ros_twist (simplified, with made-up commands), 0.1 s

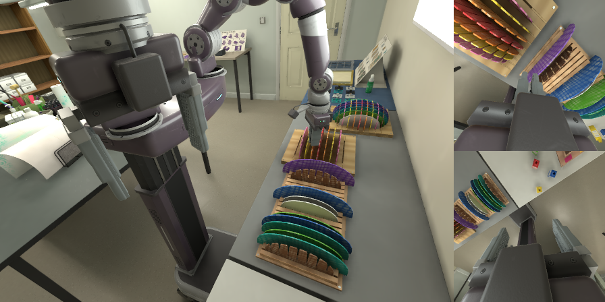R 290 -352 476, 0 0 -100, -43 -90 0, 94. L 441 206 162, 1 1 -100, 41 -91 -1, 10. Base. Camera 451 -490 613, -39 72 -58, 91 39 -13

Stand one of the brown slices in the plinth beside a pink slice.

right_twist: {linear: {x: 0.000, y: 0.000, z: 0.000}, angular: {x: 0.00, y: 0.00, z: 0.00}}
right_gripper: {position: 0.094}
left_twist: {linear: {x: 0.045, y: -0.167, z: -0.012}, angular: {x: -0.01, y: 0.01, z: -1.07}}
left_gripper: {position: 0.010}
cmd_vel: {linear: {x: 0.000, y: 0.000}, angular: {z: 0.00}}
